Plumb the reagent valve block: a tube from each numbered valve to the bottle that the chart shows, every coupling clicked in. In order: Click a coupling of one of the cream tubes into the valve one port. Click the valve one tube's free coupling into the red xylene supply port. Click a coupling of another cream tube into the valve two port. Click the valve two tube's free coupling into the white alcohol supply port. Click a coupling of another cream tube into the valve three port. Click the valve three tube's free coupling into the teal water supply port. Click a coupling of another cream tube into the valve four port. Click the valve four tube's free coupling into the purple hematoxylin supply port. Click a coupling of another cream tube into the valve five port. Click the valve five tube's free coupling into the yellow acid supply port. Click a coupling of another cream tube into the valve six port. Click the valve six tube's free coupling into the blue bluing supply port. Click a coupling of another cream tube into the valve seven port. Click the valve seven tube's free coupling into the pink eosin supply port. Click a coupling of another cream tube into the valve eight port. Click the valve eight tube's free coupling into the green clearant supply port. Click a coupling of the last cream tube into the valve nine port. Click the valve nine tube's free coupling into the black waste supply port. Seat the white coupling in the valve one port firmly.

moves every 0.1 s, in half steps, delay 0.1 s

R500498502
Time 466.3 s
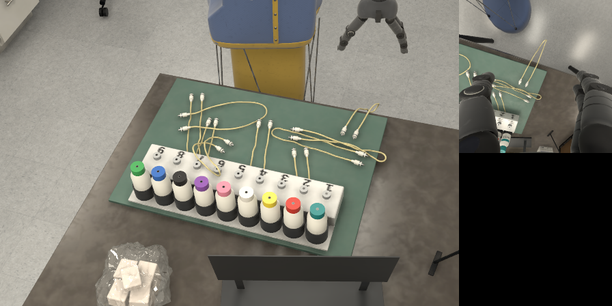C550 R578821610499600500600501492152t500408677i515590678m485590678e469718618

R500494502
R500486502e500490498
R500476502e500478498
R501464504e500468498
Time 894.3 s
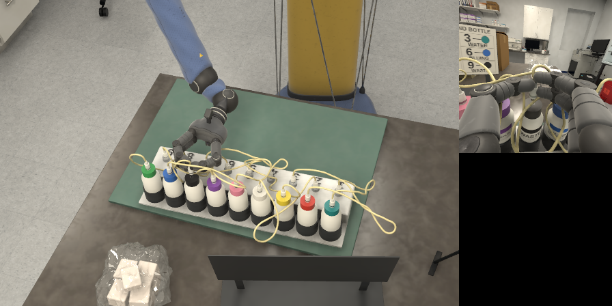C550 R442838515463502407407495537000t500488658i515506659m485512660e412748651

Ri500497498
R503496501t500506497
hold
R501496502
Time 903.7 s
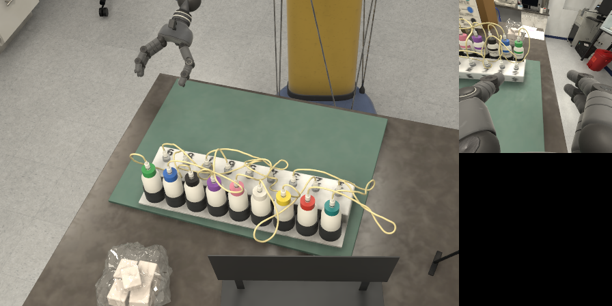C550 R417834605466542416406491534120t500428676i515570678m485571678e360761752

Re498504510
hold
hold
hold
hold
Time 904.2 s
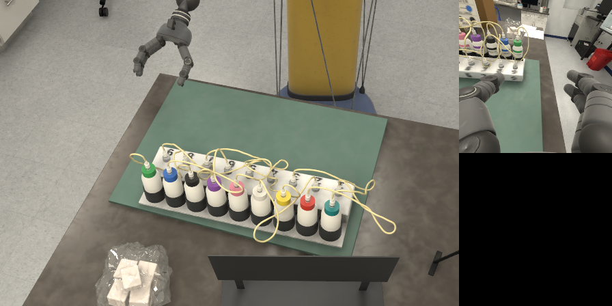C550 R417834605466542416406491534120t500428676i515570678m485571678e360761753

R503496501
R502496499
hold
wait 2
R521498498505498496500t500507500i500494500m500494500
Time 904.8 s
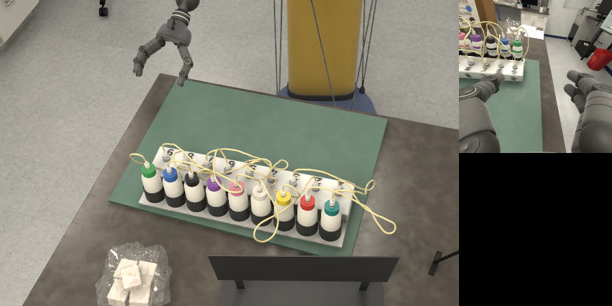C550 R417834605466542416406491534120t500428676i515570678m485571678e360761753

R540500491508494492500t500512500i500489500m500489500e501494473
R546498486512490488500t500511500i500489500m500488500e502492471
R545500487520486480500t500507500i500489500m500488500e502488475
R546496486529484476500t500504500i500488500m500488500e503478462
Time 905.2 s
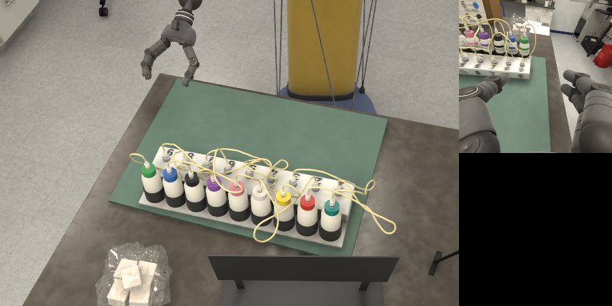C550 R424835603474550417404496528098t500439676i515560678m485560678e361759746

R551498487535484476500t500504500i500488500m500488500e507468445
R557498482541488478500t500506500i500488495m500488494e515452415
R563498479547490482500t500508500i500488488m500488488e526440389
R566498480550494489500t500509499i500487483m500487483e537440370
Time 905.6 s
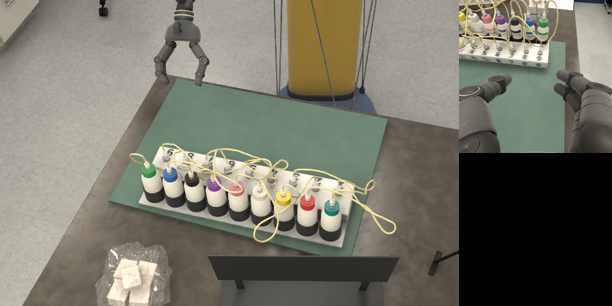C550 R434836600491569429402506518081t500444676i515547677m485547677e363752734

R566498482550498496500t500512492i500489487m500489488e546456360
R563500485549502498500t500512487i500490493m500490493
R560502487548506499500t500512484i500490498m500490498
R556504489548508499500t500510489i500495499m500494499e575440371
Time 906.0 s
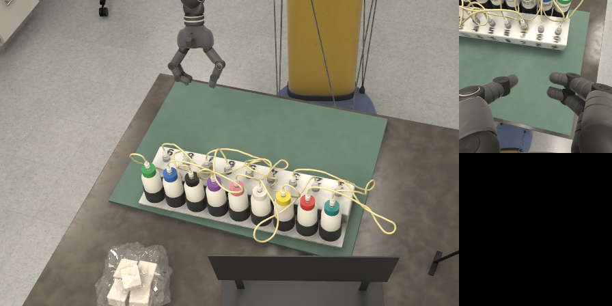C550 R447837597497590457402505519051t500458669i515532660m485531661e372742705

R555506491547508497500t500508495i500495500m500495500e584426383
R547508493541508495500t500506499i500495500m500496500e578432405
R540514496534508494500t500505500e563464425
R530522498522506495500t500505500
